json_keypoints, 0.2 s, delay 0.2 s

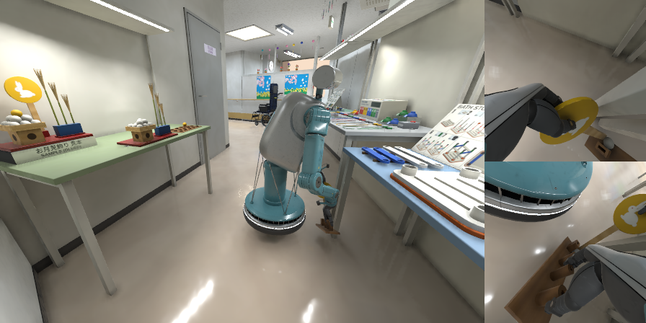R 354 -175 254, 21 -44 -87, -1 89 -45, 78, tips 16 4 125, 21 97 127, 5 96 126. L 380 142 325, 10 -64 -76, -43 -72 54, 4, tips 16 -38 124, 21 -56 125, 5 -57 125. Base. Camera -21 -1166 1036, -18 91 -37, 98 18 -1
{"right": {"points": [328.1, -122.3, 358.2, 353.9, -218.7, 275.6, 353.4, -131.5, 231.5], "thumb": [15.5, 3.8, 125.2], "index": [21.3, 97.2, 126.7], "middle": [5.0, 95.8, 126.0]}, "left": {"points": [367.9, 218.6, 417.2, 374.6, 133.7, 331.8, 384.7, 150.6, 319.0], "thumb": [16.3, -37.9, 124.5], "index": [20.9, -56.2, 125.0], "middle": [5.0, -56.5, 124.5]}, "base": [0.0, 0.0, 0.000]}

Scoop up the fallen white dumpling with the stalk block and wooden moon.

{"right": {"points": [322.9, -125.3, 366.3, 349.5, -213.3, 278.7, 349.4, -138.4, 242.8], "thumb": [15.9, 18.8, 125.1], "index": [20.0, 92.1, 127.7], "middle": [5.3, 86.2, 125.6]}, "left": {"points": [363.7, 213.7, 429.6, 371.1, 131.1, 342.3, 380.7, 145.3, 331.9], "thumb": [18.7, -58.4, 116.3], "index": [20.4, -42.7, 119.4], "middle": [5.0, -50.1, 121.7]}, "base": [-0.2, 0.1, 0.000]}
